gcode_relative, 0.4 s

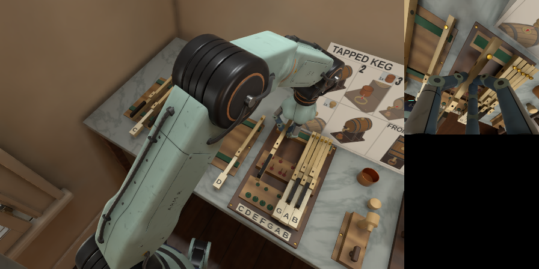R 419 -341 95, -2 4 -100, -38 -92 -3, 6, tips 0 -16 145, 5 7 143, -5 7 143. Base. Camera -52 -169 743, 54 12 -84, 17 -98 -2

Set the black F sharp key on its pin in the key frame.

G91 G1 X-24.7 Y-56.9 Z-7.5 A0.1 B-0.3 C0.5 S11.5
